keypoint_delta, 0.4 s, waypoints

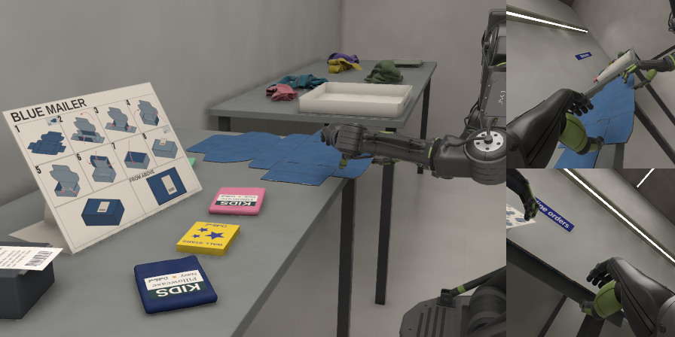R 363 462 1634, -89 35 27, -34 -94 11, 37, tips 15 21 124, 21 73 125, 4 73 125, -12 73 122, -27 75 109. L 226 399 1406, -3 79 61, 2 61 -79, 57, tips 15 -11 124, 21 -83 126, 4 -83 125, -12 -83 122, -28 -85 109. Base. Camera 466, 0 30 95, 100 1 0

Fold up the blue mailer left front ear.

R491502503496492500501500499t500500500m500500500l500500500 L500500500500503496500497503t500500500i500500500m500500500r500500500l500500500 B500500500
